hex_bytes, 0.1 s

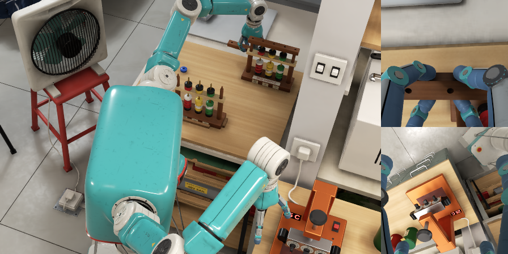R 187 1152 723, 0 100 0, 6 0 100, 126, tips 0 -73 123, 72 0 123, 0 72 123, -72 0 123. L 276 1516 1721, -1 100 1, 93 1 36, 32, tips 0 22 122, 22 0 123, 0 -23 122, -23 0 123. Base. Camera 2349, 2 76 65, 100 -3 0

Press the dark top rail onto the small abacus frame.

8008008008008008000008008008008008008008008008008008008007E47F26D78057E77FFDE0800800800800800800800800800800800800800800800
